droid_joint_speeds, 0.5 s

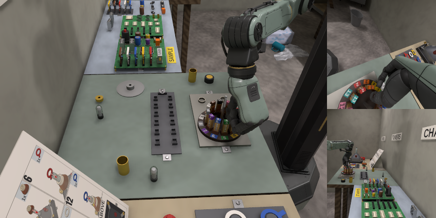R joints -57 14 82 18 -86 -72, 312 441 62, 24 -19 -95, -58 76 -29, 7, tips 28 21 149, 27 50 139, 7 43 87, -13 42 77. Torso joints 769. Camera 454 967 572, 9 -74 -66, -99 -12 1

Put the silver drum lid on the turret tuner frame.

[0.00, 0.00, 0.06, 0.00, -0.06, 0.02, 0.95, 0.000, 0.000, 0.000, 0.000, 0.000, 0.000, 0.000, 0.000, 0.000, 0.000, 0.000, 0.000, 0.000]
